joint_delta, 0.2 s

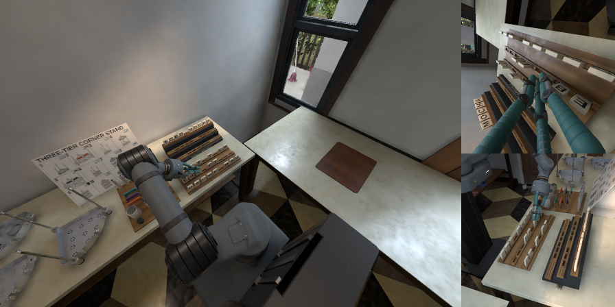R joints -71 72 66 84 -81 62 -25, 525 -70 65, -2 -72 -70, -86 37 -36, 10. Torso joints 774. Base. Camera -1 118 825, 49 -42 -76, -65 -76 0

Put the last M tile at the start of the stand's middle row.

R516485468500518507468498 B500500500
